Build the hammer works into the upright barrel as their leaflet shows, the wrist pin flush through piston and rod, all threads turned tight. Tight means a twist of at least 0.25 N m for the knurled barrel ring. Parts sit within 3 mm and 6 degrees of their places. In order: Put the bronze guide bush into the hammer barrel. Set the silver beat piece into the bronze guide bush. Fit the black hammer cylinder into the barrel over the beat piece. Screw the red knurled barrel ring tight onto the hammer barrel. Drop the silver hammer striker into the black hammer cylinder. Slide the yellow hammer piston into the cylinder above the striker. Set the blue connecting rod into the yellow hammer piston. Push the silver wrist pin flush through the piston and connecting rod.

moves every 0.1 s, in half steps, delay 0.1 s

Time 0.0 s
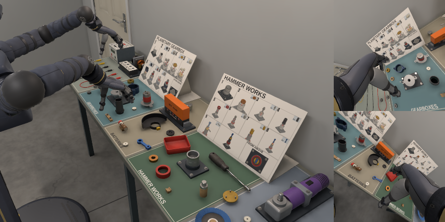C532 R447645505500600500580500560096t515488623i521606624m504606625r487607622l472604602e413581411 L427632616500600500420500440096t515512623i521394624m504394625r487393622l472396602e340615634

hold
B500500498
B500500492
B500500483
B500500474
B500500465
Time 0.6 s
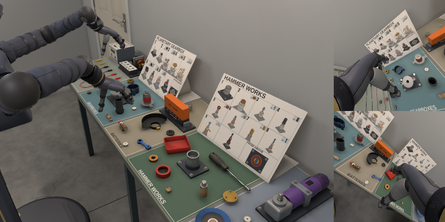C532 R447645499500600500583500556096t515488623i521606624m504606625r487607622l472604602e409581408 L432632612500600500418500443096t515512623i521394624m504394625r487393622l472396602e346615634

R499500496 L501500496 B500500458
B500500451
R500500498 B500500445
B500500438
L502498498 B500500432
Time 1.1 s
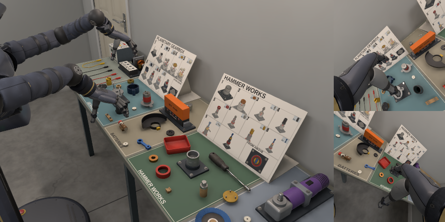C532 R444645479500600500591500542096t515488623i521606624m504606625r487607622l472604602e394581396 L448632592500600500409500458096t515512623i521394624m504394625r487393622l472396602e364615629

B500500427
B500500424
B500500421
B500500418
R498498498 B500500416
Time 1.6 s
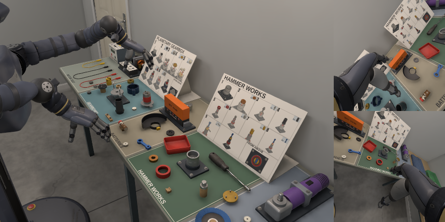C532 R432645446500600500599500516096t515488623i521606624m504606625r487607622l472604602e362581381 L467632554500600500401500484096t515512623i521394624m504394625r487393622l472396602e396615613

B500500415
B500500415
B500500416
B500500419
R500500502 B500500422
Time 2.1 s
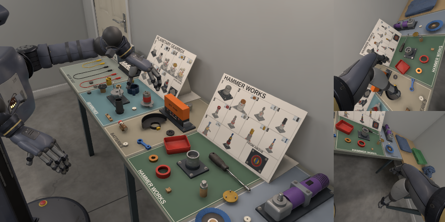C532 R405645412500600500598500481096t515488623i521606624m504606625r487607622l472604602e313582375 L475632502500600500402500518096t515512623i521394624m504394625r487393622l472396602e430615578

B500500425
B500500429
B500500434
B500500440
L500500502 B500500447
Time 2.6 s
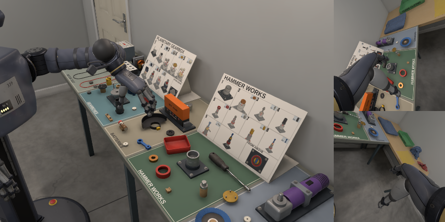C532 R379645394500600500590500457096t515488623i521606624m504606625r487607622l472604602e280581382 L469632463500600500410500543096t515512623i521394624m504394625r487393622l472396602e445615549

B500500454
R502500502 B500500462
L501500504 B500500470
B500500478
B500500486
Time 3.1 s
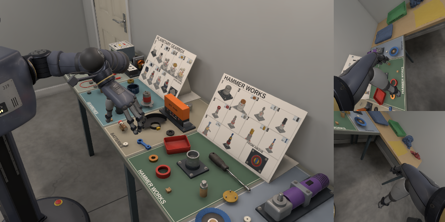C532 R364645388500600500584500446096t515488623i521606624m504606625r487607622l472604602e266581387 L462632445500600500416500554096t515512623i521394624m504394625r487393622l472396602e449615534

R502498502 L502500502
B504500506
B511500519
B519501534
R508502501 L508504501 B526501547
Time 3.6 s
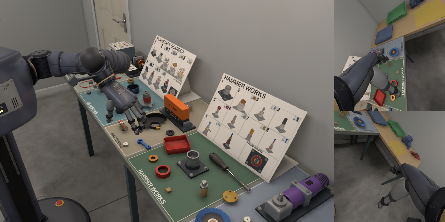C532 R371645388500600500586500449096t515488623i521606624m504606625r487607622l472604602e273581384 L467631448500600500414500551096t515512623i521394624m504394625r487393622l472396602e452615535

L509504502 B532502557
B536502565
R502500502 L501500504 B540503571
R502500502 B543503574
B543503576
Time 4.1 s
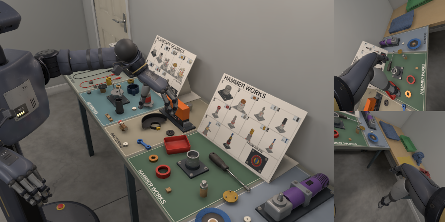C532 R412645393500600500595500469096t515488623i521606624m504606625r487607622l472604602e310581370 L492631473500600500405500531096t515512623i521394624m504394625r487393622l472396602e457615552

B542503574
B540503571
L496498503 B537502564
B531502555
B525501544
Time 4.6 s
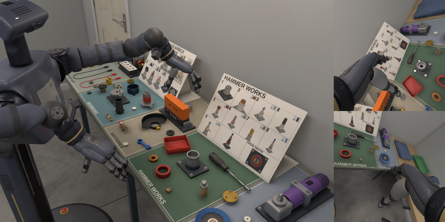C532 R461645413500600500600500496096t515488623i521606624m504606625r487607622l472604602e375581362 L516632512500600500400500504096t515512623i521394624m504394625r487393622l472396602e459615581

B518501532
R493498497 L495496497 B511501518
hold
R493498497 L495496495
hold
